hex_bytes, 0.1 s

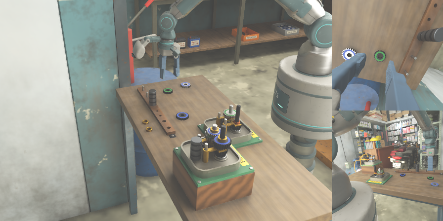R -11 677 1454, -8 100 -4, -92 -9 -39, 53. Base. Camera 1567, 0 51 86, 100 0 0

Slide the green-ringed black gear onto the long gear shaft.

7FC7F387D80080080068D800800800
